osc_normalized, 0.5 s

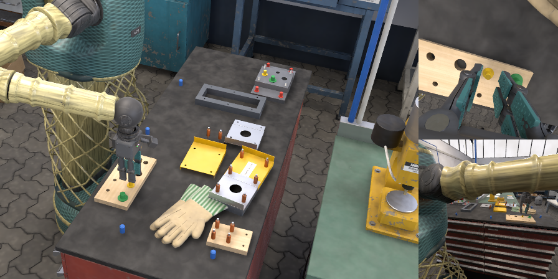R 585 -558 75, 0 1 -100, 22 -98 -1, 30. Base. Camera 1363 -1544 1214, -36 69 -62, 86 50 7

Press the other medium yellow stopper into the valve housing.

[-0.001, 0.005, -0.019, 0.000, 0.000, 0.000, 0.47, 0.000, 0.000, 0.000]
